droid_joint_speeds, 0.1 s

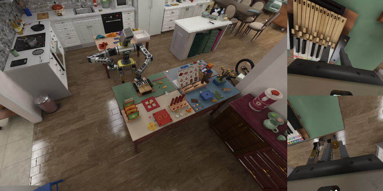R joints 105 69 -90 123 103 -99 55, 350 -271 281, 0 0 -100, 0 -100 0, 25. L joints 90 10 -105 68 95 -76 69, 517 30 125, 1 0 -100, 20 -98 0, 31. Torso joints 453. Base. Camera 1614 -348 1407, -55 23 -80, 36 93 3

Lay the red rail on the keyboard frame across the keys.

[-0.03, 0.01, -0.02, 0.01, -0.03, 0.03, 0.00, 1.00, 0.04, 0.83, -0.04, 0.84, -0.12, 0.12, 0.97, 0.72, 0.014, 0.000, 0.000, 0.00]
